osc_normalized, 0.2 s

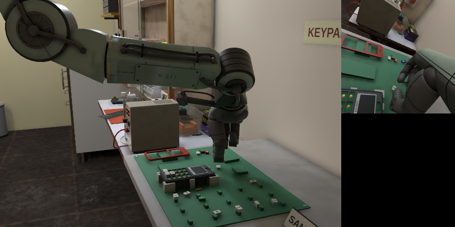R 565 135 32, 0 2 -100, 21 98 2, 6, tips 22 38 129, 24 75 131, 7 52 89, -13 49 79. Base. Camera 397 -592 342, 7 96 -26, 100 -8 -1

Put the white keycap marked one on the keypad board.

[0.062, 0.037, -0.043, 0.009, -0.001, -0.044, 0.90, 0.000, 0.000, 0.000, 0.000, 0.000, 0.000, 0.000, 0.000, 0.000, 0.000, 0.000, 0.000, 0.000, 0.000, 0.000]
